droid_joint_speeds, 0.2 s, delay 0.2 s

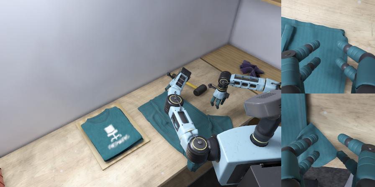R joints 96 17 -99 77 -83 85 -70, 519 -41 984, 0 -1 -100, 64 -77 0, 33, tips 18 -25 131, 19 25 131, -19 24 131, -19 -25 131. L joints 91 18 -100 47 -109 76 -13, 695 243 979, 33 31 -89, 70 -72 1, 29, tips 19 23 131, 19 -22 131, -19 -22 131, -19 23 131. Torso joints 718. Base. Camera -397 480 2049, 71 -1 -71, -7 -100 -5

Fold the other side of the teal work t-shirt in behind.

[0.02, 0.19, -0.03, 0.29, -0.03, -0.04, 0.49, 0.69, 0.000, -0.005, 0.000, 0.000, 0.008, 0.000, 0.000, 0.000, 0.000, 0.000, 0.000, 0.000, -0.04, -0.02, -0.04, 0.02, -0.12, -0.16, 0.10, 0.72, 0.000, 0.000, 0.000, 0.000, 0.000, 0.000, 0.000, 0.000, 0.000, 0.000, 0.000, 0.000, 0.000, 0.000, 0.000, 0.00]
